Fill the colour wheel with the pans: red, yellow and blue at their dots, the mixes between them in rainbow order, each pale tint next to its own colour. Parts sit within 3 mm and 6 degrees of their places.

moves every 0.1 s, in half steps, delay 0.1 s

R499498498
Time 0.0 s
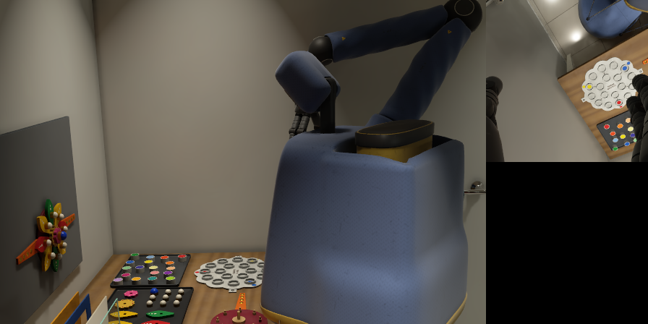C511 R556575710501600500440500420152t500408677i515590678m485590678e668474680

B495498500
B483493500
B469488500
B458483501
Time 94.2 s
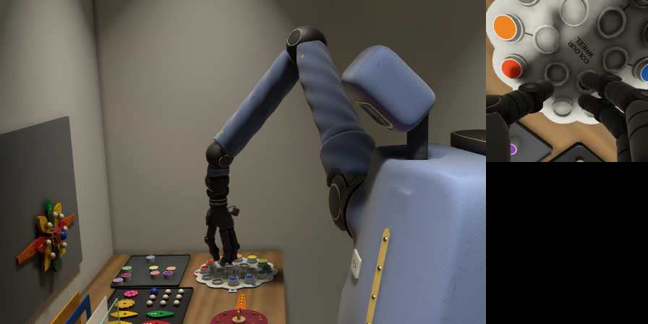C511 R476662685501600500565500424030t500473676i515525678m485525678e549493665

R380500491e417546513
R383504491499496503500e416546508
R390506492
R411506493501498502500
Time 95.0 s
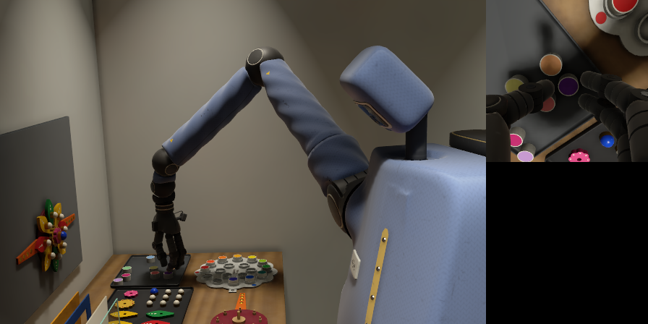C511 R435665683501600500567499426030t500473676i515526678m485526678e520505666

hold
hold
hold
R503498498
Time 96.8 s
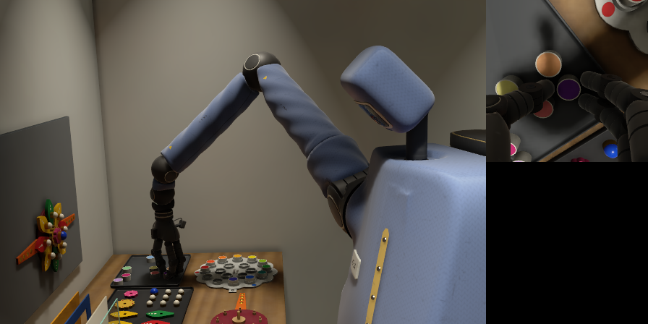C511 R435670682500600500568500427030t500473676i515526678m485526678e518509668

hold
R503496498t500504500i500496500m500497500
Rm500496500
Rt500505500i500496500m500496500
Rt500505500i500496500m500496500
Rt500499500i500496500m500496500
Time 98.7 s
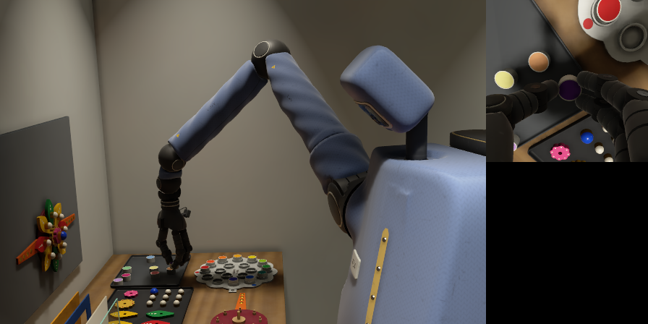C511 R443661679500600501576501435020t500479676i515521678m485522678e527499664

R601502462499472498500e546474495
R597508463499472498500e542478496
R590514464499472498500e535484495
R576514471499472498500
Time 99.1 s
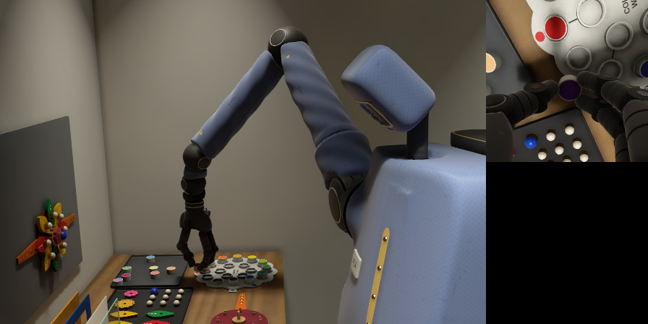C511 R463661671499600500588501452020t500479676i515521678m485522678e538491662

R558512479499474498500
R534508487500482500500
R517506494500490500500
hold
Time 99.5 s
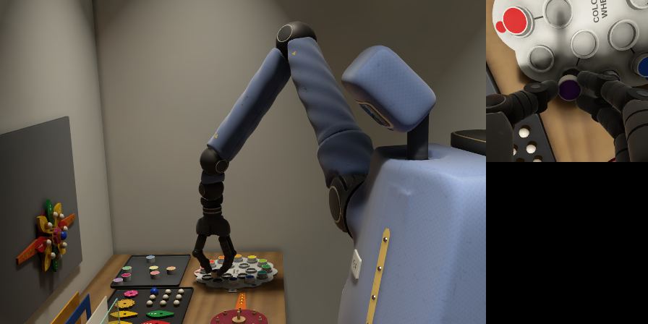C511 R475664667499600500595501469020t500479676i515521678m485522678e543489661

R505498497
hold
hold
R503502501
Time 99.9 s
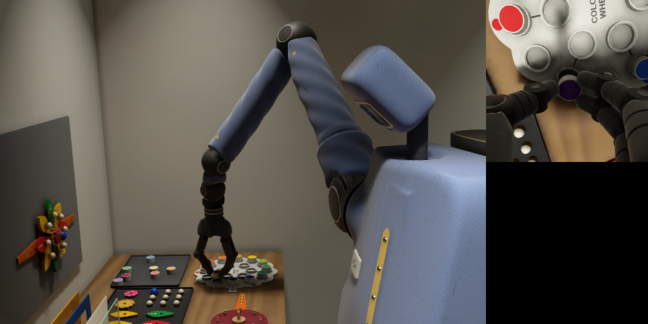C511 R476665667500600500596500470020t500479676i515521678m485522678e543489661

R502508503
R501514502
R502514499
R502512499
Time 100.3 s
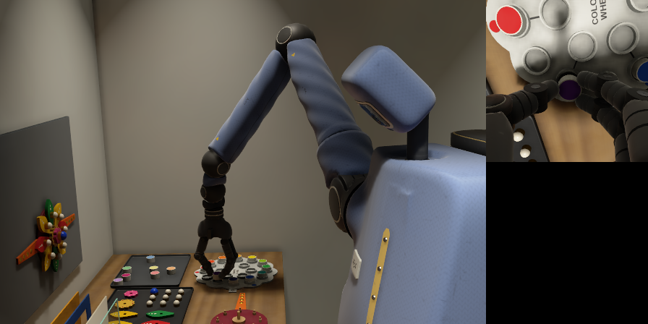C511 R476667667500600500596500470020t500479676i515521678m485522678e542490662

R502508499
hold
hold
hold
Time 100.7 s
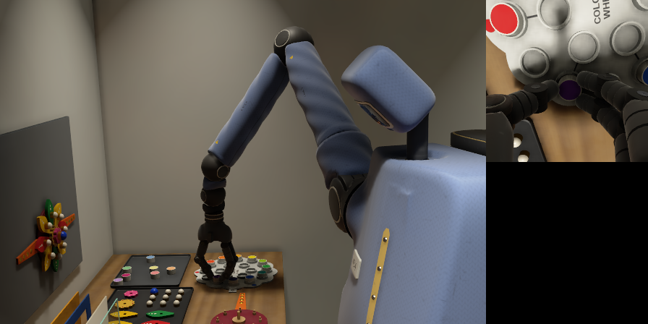C511 R476669667500600500596500470020t500479676i515521677m485522678e542492663

Rt500505499i500496499m500496499
R503494498t500502500i500499500m500499500
R503488498t500499500i500501500m500501500
R502482499t500498500i500502500m500502500
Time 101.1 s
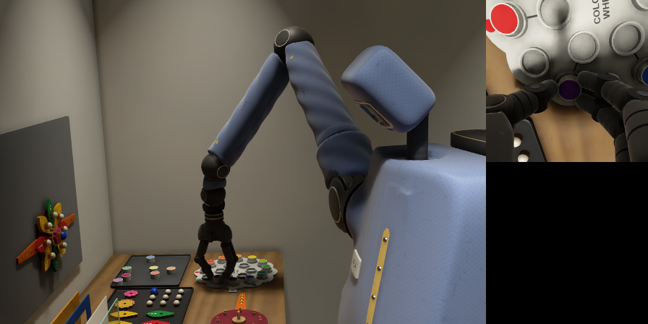C511 R476669667500600500596500470021t500478677i515521678m485522678e542492663

R496474500500498500500t500497500i500503500m500503500
R487468501500494500500i500503500m500503500
R461468505500486500500t500497500m500501500e474494488
R432476508500478500500m500501500
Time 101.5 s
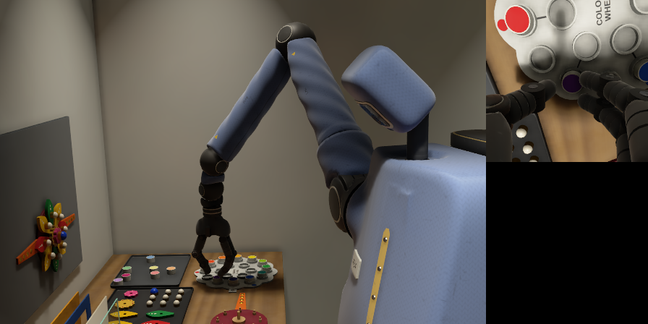C511 R472663668500600500597500475028t500475677i515525678m485526678e541489660

R407486512502474499500t500498500i500501500
R393494516500474500500
R387496517501474502500e418532496
R388496516501474502500e415532491
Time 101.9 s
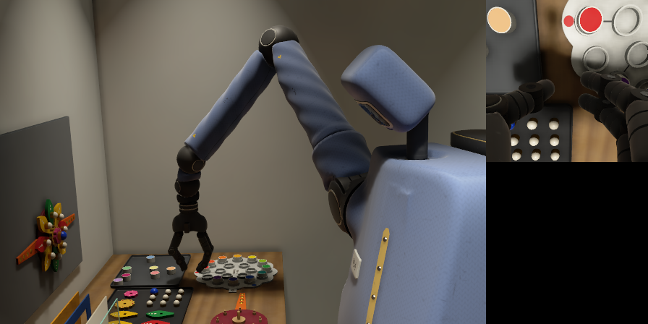C511 R454662671501600500600499491030t500473677i515526678m485526678e530491659

R388494516501474502500e413534487
R387496517499474503500e414536484
R387498517499474503500e411540481
R388498516501474502500
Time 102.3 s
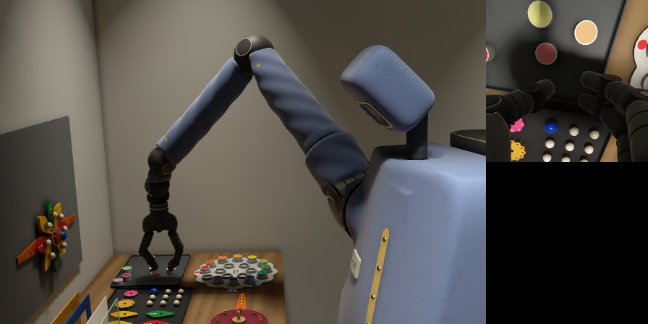C511 R426662675501600499599499513030t500473677i515526678m485526678e508498653

R392502514501474502500
R399504514502474503500
R417504513502476503500
R438502509499478503500
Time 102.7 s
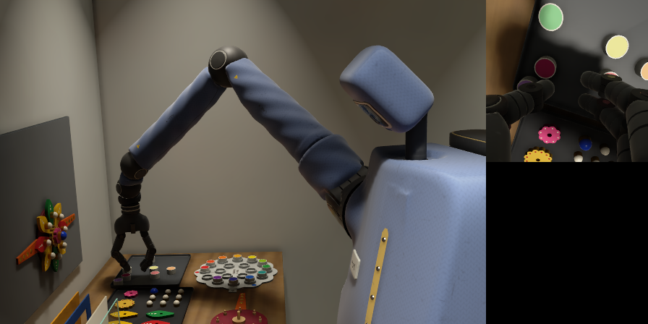C511 R407663679501600500596499529030t500473677i515526678m485526678e494504649

R465502505499484503500
R485500502501490502500
hold
R502496499
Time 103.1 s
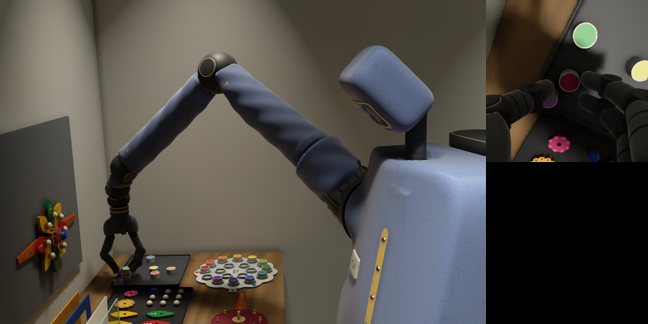C511 R400664680501600500592500539030t500473677i515526678m485526678e487508645

hold
hold
R504502500
R504510500
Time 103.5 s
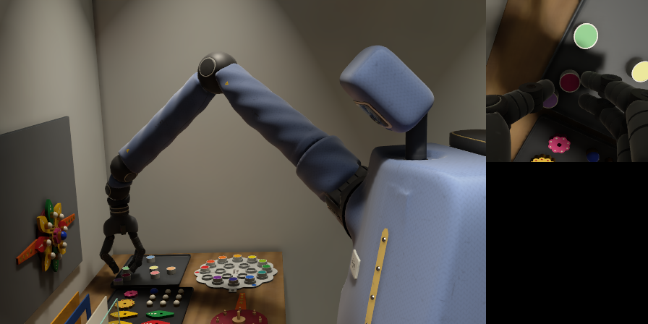C511 R400665680500600500592500539030t500473677i515526678m485526678e487508645

R504518500
R504520500
R504518500
R502512499
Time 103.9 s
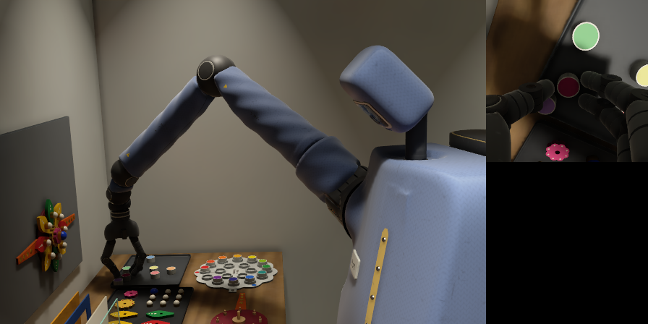C511 R400669680500600500592500539030t500473677i515526678m485526678e486510646

hold
R501498497
hold
hold
Rt500505500i500496500m500496500
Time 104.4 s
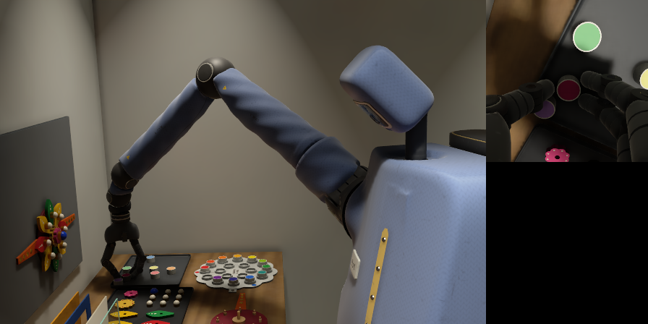C511 R400671680500600500592500539030t500473677i515526678m485526678e485512647

Rm500495500
Rt500505500i500495500
Rt500505500i500495500m500495500
Rt500501500i500495500m500501500
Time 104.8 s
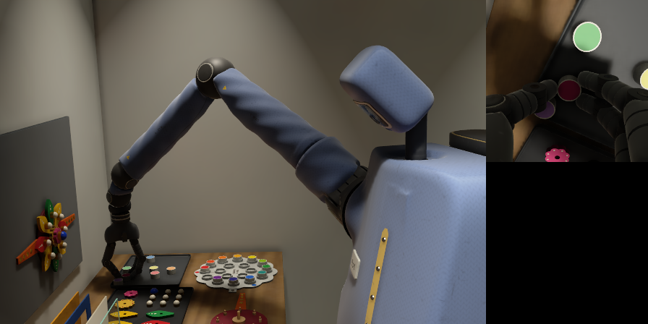C511 R400671680500600500592500539022t500477677i515522678m485522678e485512647

Rt500503499i500499500m500498500
Rt500506498i500498499m500496499
Rt500507497i500497498m500495498
hold
